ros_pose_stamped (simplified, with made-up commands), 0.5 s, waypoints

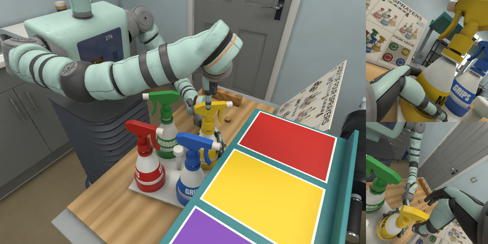R 573 -32 276, 0 0 -100, -37 93 1, 56, tips 12 5 104, 20 73 105, 5 74 105. L 572 -31 73, 21 -95 -24, -98 -21 0, 81, tips 13 11 103, 20 -89 104, 5 -90 105. Base. Camera 793 -462 607, -44 61 -66, 82 57 -2
right_pose: {position: {x: 0.5733, y: -0.0317, z: 0.2755}, orientation: {x: 0.187, y: -0.982, z: -0.002, w: 0.001}}
right_gripper: {position: 0.0556}
right_thumb: {thumb_x: 0.0123, thumb_y: 0.0054, thumb_z: 0.1043}
right_index: {index_x: 0.0201, index_y: 0.0735, index_z: 0.1053}
right_middle: {middle_x: 0.0054, middle_y: 0.0737, middle_z: 0.1052}
left_pose: {position: {x: 0.5716, y: -0.0306, z: 0.0729}, orientation: {x: 0.614, y: -0.496, z: 0.478, w: 0.386}}
left_gripper: {position: 0.0806}
left_thumb: {thumb_x: 0.0129, thumb_y: 0.0109, thumb_z: 0.1031}
left_index: {index_x: 0.0202, index_y: -0.0894, index_z: 0.1042}
left_middle: {middle_x: 0.0053, middle_y: -0.0898, middle_z: 0.1053}
base: {forward: 0.0000, left: 0.0000, turn_left: 0.000}

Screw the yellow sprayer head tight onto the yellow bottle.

right_pose: {position: {x: 0.5702, y: -0.0328, z: 0.2441}, orientation: {x: 0.178, y: -0.984, z: -0.002, w: 0.001}}
right_gripper: {position: 0.0517}
right_thumb: {thumb_x: 0.0123, thumb_y: 0.0094, thumb_z: 0.1043}
right_index: {index_x: 0.0201, index_y: 0.0705, index_z: 0.1053}
right_middle: {middle_x: 0.0054, middle_y: 0.0707, middle_z: 0.1052}
left_pose: {position: {x: 0.5717, y: -0.0307, z: 0.0728}, orientation: {x: 0.614, y: -0.496, z: 0.479, w: 0.386}}
left_gripper: {position: 0.0800}
left_thumb: {thumb_x: 0.0133, thumb_y: 0.0110, thumb_z: 0.1031}
left_index: {index_x: 0.0197, index_y: -0.0902, index_z: 0.1041}
left_middle: {middle_x: 0.0058, middle_y: -0.0897, middle_z: 0.1052}
base: {forward: 0.0000, left: -0.0001, turn_left: 0.000}
